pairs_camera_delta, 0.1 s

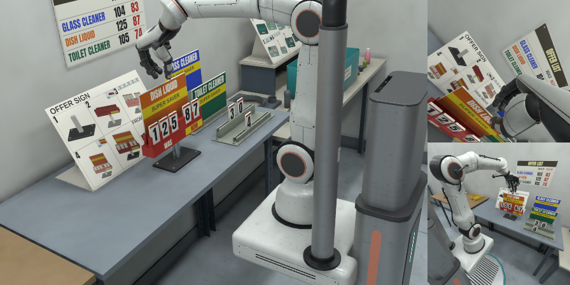R -168 -227 1482, 20 66 73, -83 -28 48, 24, tips 21 44 177, 34 89 179, 9 89 178, -14 57 92, -30 55 83. Base. Camera 1626, -7 -89 -46

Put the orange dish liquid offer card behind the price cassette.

position x=+22 y=-22 z=-29 rotation rx=-0.1 ry=+0.1 rz=+0.0 grip=+14 thumb thumb_x=+0 thumb_y=-9 thumb_z=+0 index index_x=+0 index_y=+8 index_z=-1 middle middle_x=+0 middle_y=+8 middle_z=+0 ring ring_x=+0 ring_y=+0 ring_z=+1 little little_x=+0 little_y=+1 little_z=+2 | base forward=+0 left=+0 turn_left=+0.0
